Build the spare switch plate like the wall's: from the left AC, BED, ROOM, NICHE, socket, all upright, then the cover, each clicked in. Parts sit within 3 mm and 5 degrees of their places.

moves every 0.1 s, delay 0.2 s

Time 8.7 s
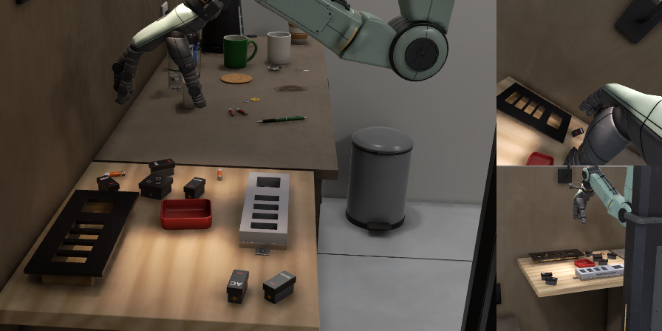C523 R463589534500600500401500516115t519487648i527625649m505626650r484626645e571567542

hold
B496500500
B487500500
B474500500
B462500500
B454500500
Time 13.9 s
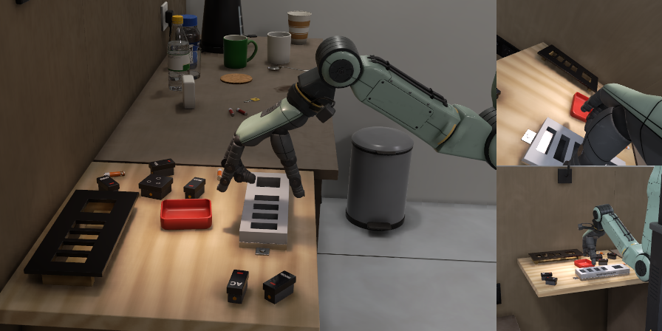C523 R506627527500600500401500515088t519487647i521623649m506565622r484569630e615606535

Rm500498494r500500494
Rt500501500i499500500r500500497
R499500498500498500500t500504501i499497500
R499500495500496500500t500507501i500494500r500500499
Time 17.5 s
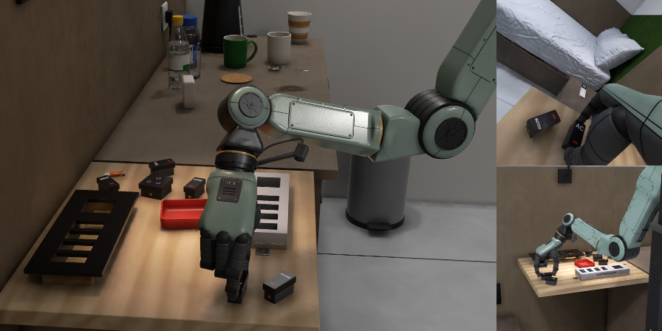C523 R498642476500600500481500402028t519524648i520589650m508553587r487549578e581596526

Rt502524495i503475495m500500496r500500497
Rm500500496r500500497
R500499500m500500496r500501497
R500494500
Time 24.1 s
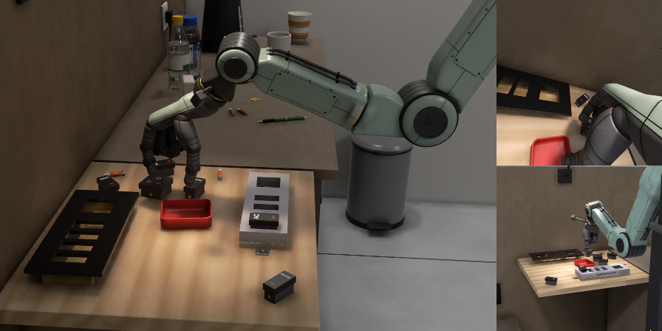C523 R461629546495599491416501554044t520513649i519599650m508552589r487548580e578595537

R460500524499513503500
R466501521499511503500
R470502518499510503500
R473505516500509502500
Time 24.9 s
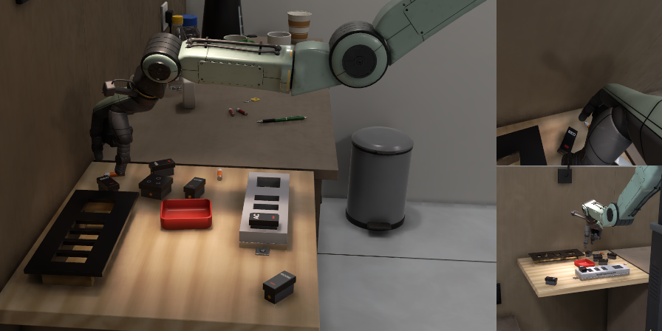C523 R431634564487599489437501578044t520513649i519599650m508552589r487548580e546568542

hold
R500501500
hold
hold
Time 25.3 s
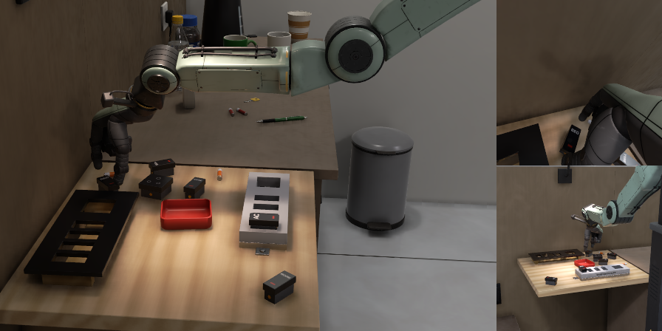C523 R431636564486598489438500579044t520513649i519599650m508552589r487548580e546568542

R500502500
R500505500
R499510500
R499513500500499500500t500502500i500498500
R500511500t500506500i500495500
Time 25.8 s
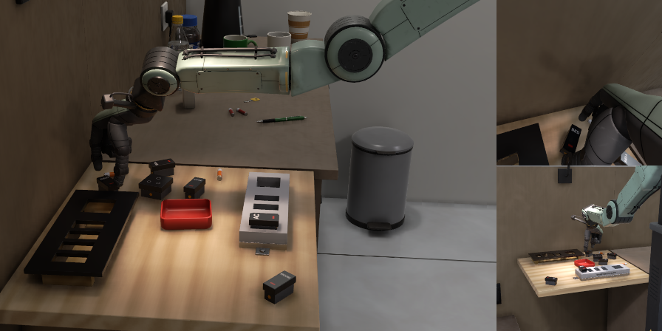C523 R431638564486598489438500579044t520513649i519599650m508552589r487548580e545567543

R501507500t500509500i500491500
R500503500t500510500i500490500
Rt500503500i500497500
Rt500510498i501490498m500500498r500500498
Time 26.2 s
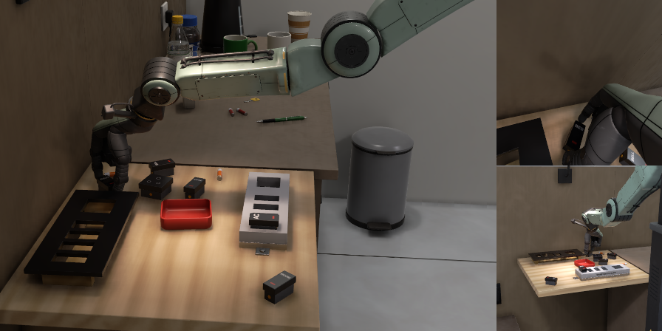C523 R431642564487598489437500578033t520520649i519592650m508552589r487548580e544566543

Rt502520496i503481496m500500496r500500496
Rt502524495i503476495
Rm500500496r500500496
Rt502525494i503475494m500500496r500500497
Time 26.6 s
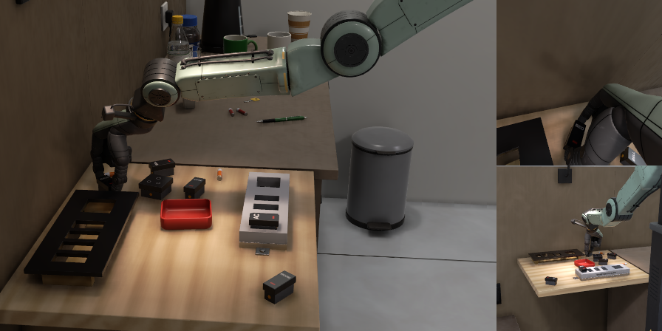C523 R430643564486598489437500578028t520523648i520589649m508552586r487548577e544566543

Rm500500496r500500497
R500499500m500500496r500501497
R500493500
R501487500m500500496r500501497
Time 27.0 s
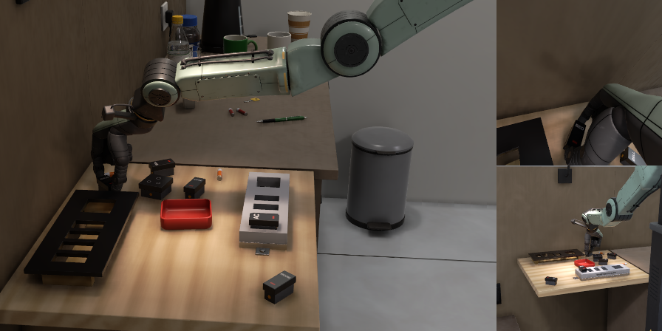C523 R430643564486598489437500578028t520524648i519588649m508552581r487548573e544566543

R503478498500499500500
R506471497500498500500m500501498r500501497
R509469495500497500500
R517477492500495499500
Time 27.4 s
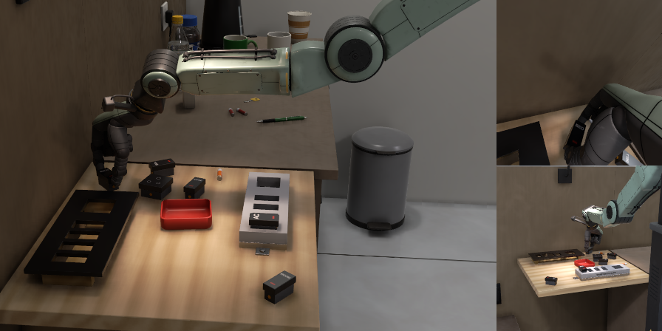C523 R431635563486598489437500577028t520524648i519588649m508553577r487550569e548571542

R524484489500493499500m500501499r500501499
R527487487500492500500
R532491484500490500500
R539497482500488499500
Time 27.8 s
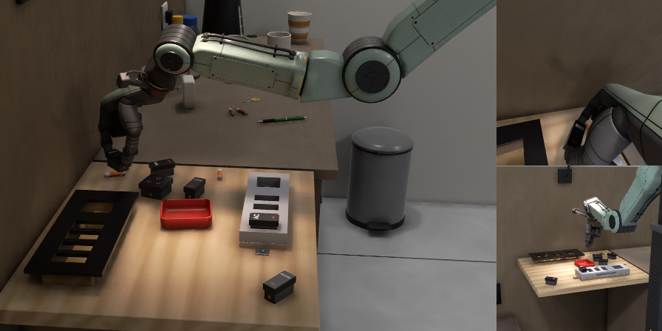C523 R438626560487599489432500573028t520524648i519588649m508554576r487551567e555578542

R543501480500486499500
R547501477500485499500
R552501475499484499500
R555501473499482499500
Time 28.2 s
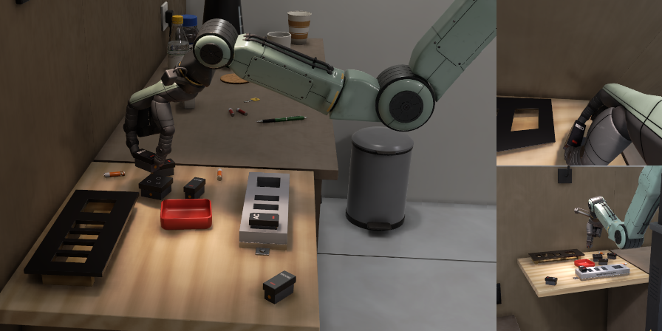C523 R455623553489599487420499560028t520524648i519588649m508554576r487551567e571591540

R557501472499482499500
R559501472499482499500
R559502472500481499500
R554503473500482499500
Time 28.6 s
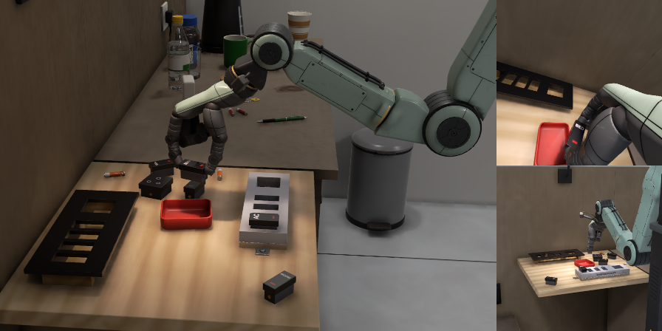C523 R479623541492599485407499538028t520524648i519588649m508554576r487551567e592601538

R548506476499484498500
R535513483499489498500
R520521491499494499500
R509520496499497499500
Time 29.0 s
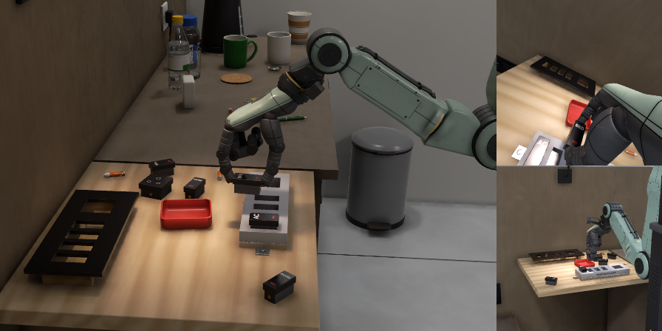C523 R505625529497599484401499510028t520524648i519588649m508554576r487551567e617606537

R503513499
R500506499
hold
R500500500
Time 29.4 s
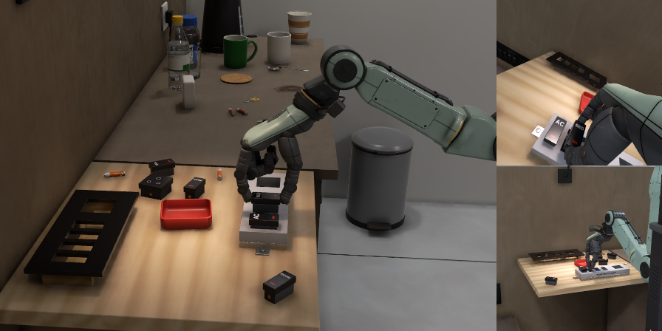C523 R509632527499599483400500507028t520524648i519588649m508554576r487551567e621606537

hold
hold
R499502502494499498500
R498504504488498496500
R498504504490499497500
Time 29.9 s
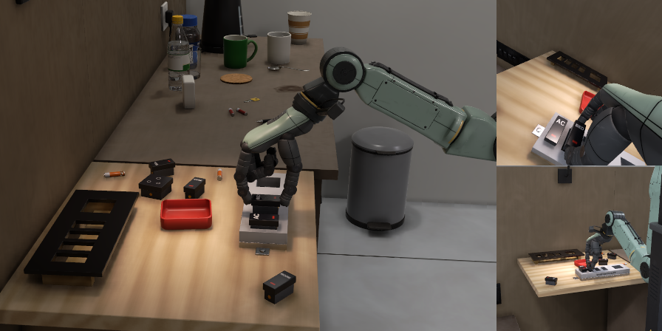C523 R509633527500598479400502506028t520524648i519588649m508554576r487551567e620606537

R500504502
R500502501
R498501502
R498502500505500502500
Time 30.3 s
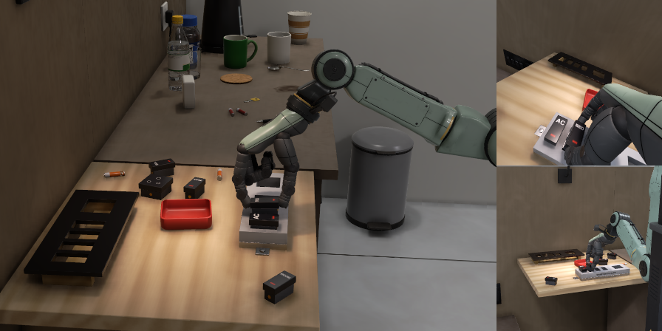C523 R509634528503596471400505505028t520524648i519588649m508554576r487551567e618606537

R501503497510501504500
R502503496509501504500
R502503496505500502500
R501502498503500501500
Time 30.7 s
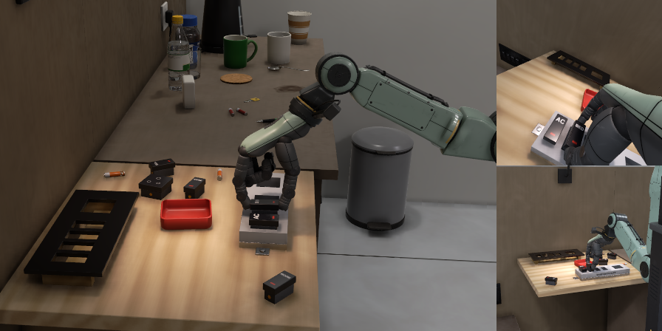C523 R509635528500598479400501506029t520523648i519588649m508554576r487551567e620606537

hold
hold
hold
R500504500
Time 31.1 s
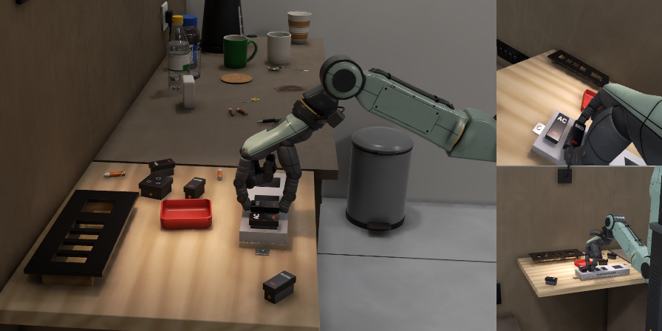C523 R509636527498599483400499506029t520523648i519588649m508554576r487551567e622606536

R500506500t500519496i503482496
R501507500t500507499i501494499
R500508500t500499500i500501500
R500505500
Rt500499500
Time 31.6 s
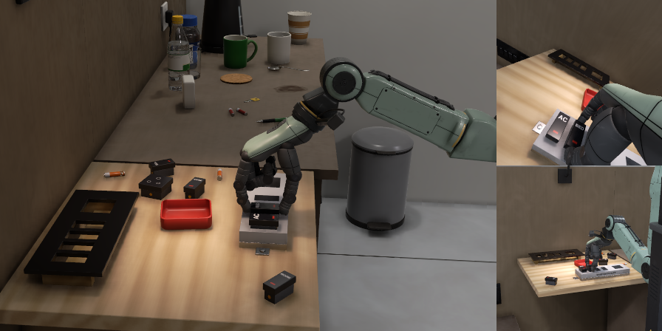C523 R509637527498599483400499506030t520523648i520589649m508554576r487551567e623606536

R500501500t500499500i500501500
Rt500497500i500502500
R500500500t500495500i500504500
Rt500495500i500503500
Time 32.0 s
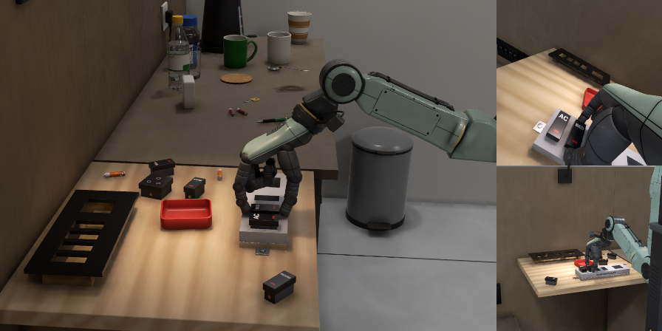C523 R509638527498599483400499506033t520521648i519591650m508554576r487551567e623606536

Rt500495500i500501500
hold
R500499500t500500501m500499505r500498505
R500495500t500502500i500501500m500498509r500498506
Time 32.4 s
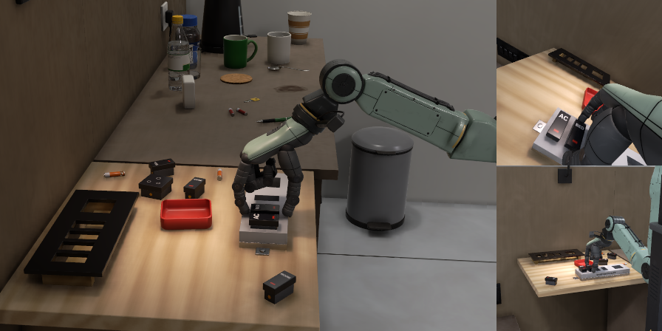C523 R509638527498599483400499506039t520516648i519594649m508554576r487551567e623606536

R500489499t499503500i500499500m500499513r500498512
R500481495500502500500t499505500i500495500
R501478489501504500500t500505500
R502485477502508499500t500504500i500496500r500500501
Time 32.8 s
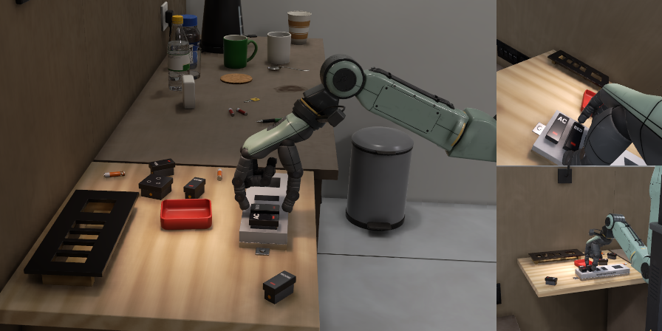C523 R509634527498599483400499506036t519517648i519593650m508552587r487548577e622606536

R503494467503512499500t500504500i500496500
R504498463504514499500t500503500
R504499462503514499500t500504500
R503500462503514499500t500502500i500498500
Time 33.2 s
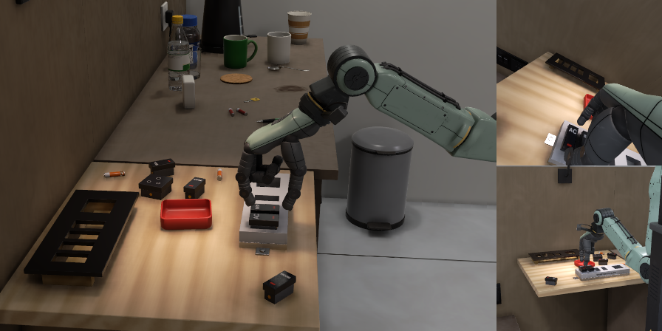C523 R510629514497599488403499524027t519523648i520587650m508553590r487548580e620606535

R503501461503515498500t500499500i500501500
R503500457503516498500t500499500i500501500
R504500454504517497500t501509499i501492499m500500498r500500498
R504502455504517497500t500502500i500499500m499500500r500500499
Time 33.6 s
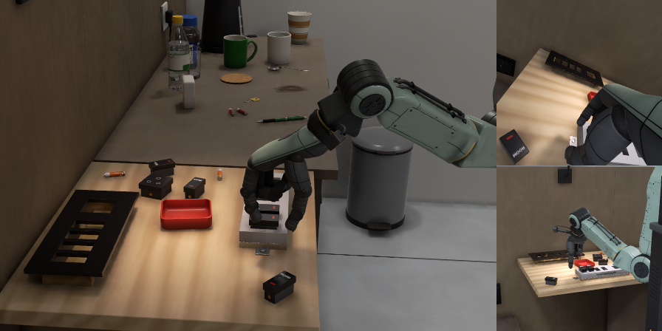C523 R512629499496600493410499543026t519524648i520586650m508553590r487548580e615606531

R503505457503516497500t501510499i501491499m500500498r500500498
R502511468502512497500t499497501i499504501m500500501r500500501
R501517482501507498500
R501517494
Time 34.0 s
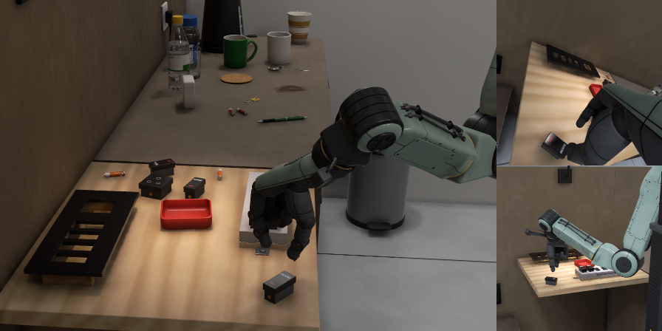C523 R514630479499600500424499564016t520532648i521580649m508553588r487548578e603602518

R500512499t500498500
R500506500499500500500
hold
hold
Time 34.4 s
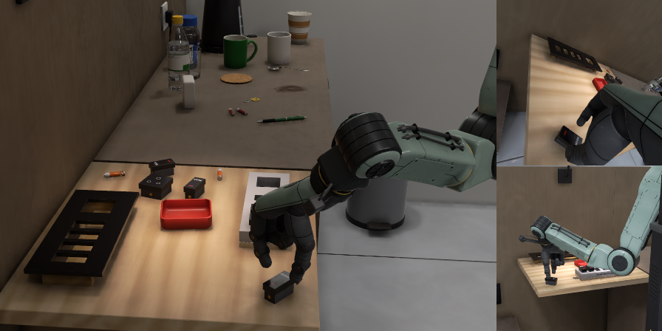C523 R514637477500600501426500568024t519526649i520586650m508553590r487548579e601601515

R500500501
R500502501
R500505500
R499510500
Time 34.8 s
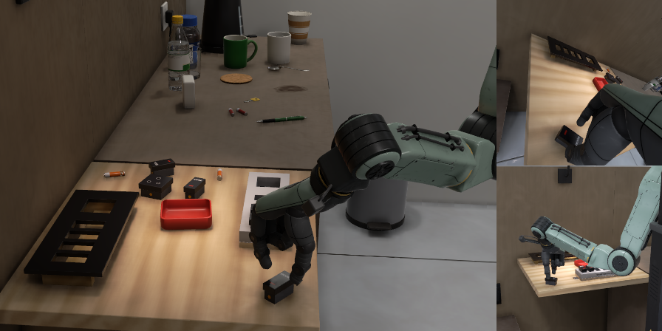C523 R514637477500600500426500568024t519526649i520586650m508553590r487548579e601601515

R499513500t500503500i500497500
R500511500t500506500i501494500
R500507500t500509500i501491500
Rt500505500i501494500
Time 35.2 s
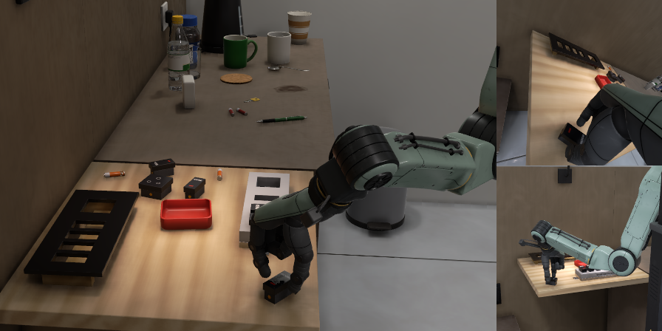C523 R514642477500600500426500568021t519528649i520584650m508553590r487548579e602601515

Rt500505500i500494500
Rt500500499i500498500
Rt501509497i502490497m500500498r500500499
Rt502518495i503481494m500499496r500500496
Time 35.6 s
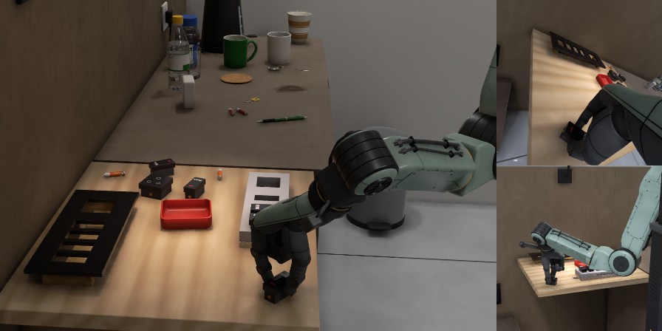C523 R514643477500600500426500568011t519535649i521577651m508553590r487548579e602601515

Rt502525492i504476491
Rm500500496r500500496
Rm500500496r500500497
R500499500t503524492m500500496r500500497
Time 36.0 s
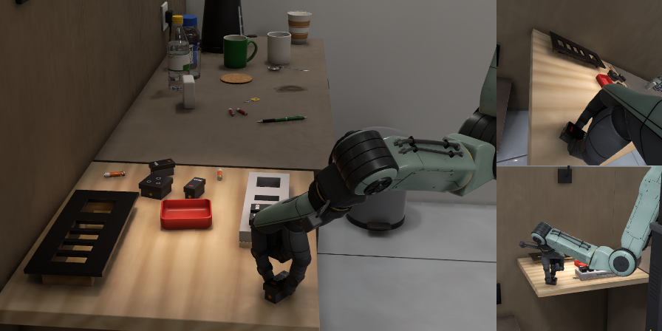C523 R514643477500600500426500568007t519537648i522574650m508552585r487548575e602601516

R500494500m500500496r500501497
R500487500500499500500
R498474501500497500500t504524492m500500496r500501497
R494465503500493500500
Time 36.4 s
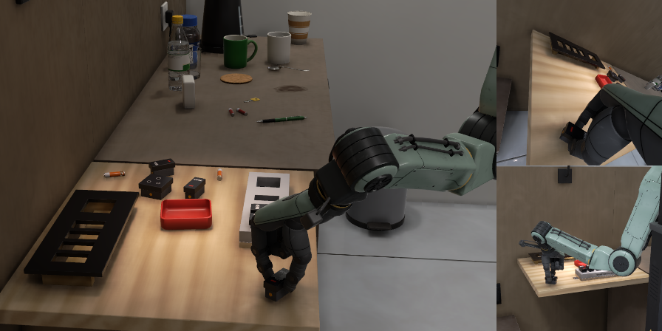C523 R514640477500600500426500567007t519537648i522574650m508552580r487549571e602601515

R486471505500485500500t504523493m500501497r500501497
R480482507500478500500
R474492510500472500500
R471498511500468500500t503522493i503478492m500501499r500501499
